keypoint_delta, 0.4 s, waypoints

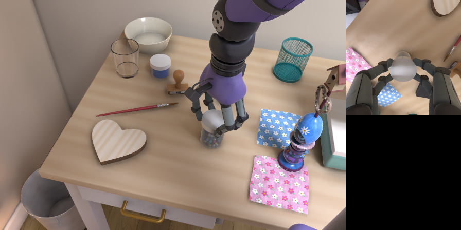R 103 506 432, -1 100 0, -62 -1 78, 39, tips 19 -28 146, 18 27 145, -18 27 145, -18 -29 145. Camera 578, 2 75 66, 100 -2 0

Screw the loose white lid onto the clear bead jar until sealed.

R500516499472499501527500496t499528489i501463484m501462484r501536485
